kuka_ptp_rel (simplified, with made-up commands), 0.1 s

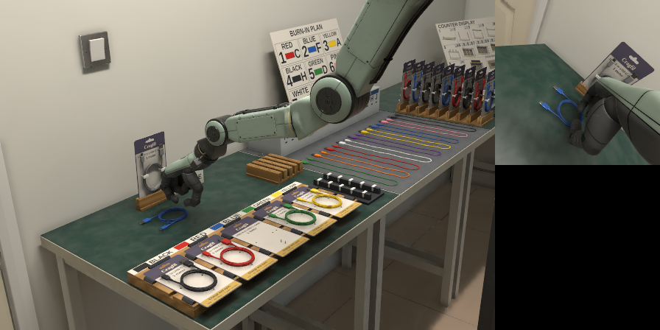R joints 6 22 53 4 -34 -6, 718 -43 22, 5 0 -100, 100 -5 5, 8, tips 22 37 129, 24 76 131, 8 52 90, -13 48 79. Torso joints 840. Base. Camera -150 1061 679, 48 -80 -37, -87 -50 -4

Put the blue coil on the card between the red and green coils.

PTP_REL {A1 -0.01, A2 0.16, A3 -0.40, A4 0.01, A5 0.21, A6 0.00}
GRIP(7.6)
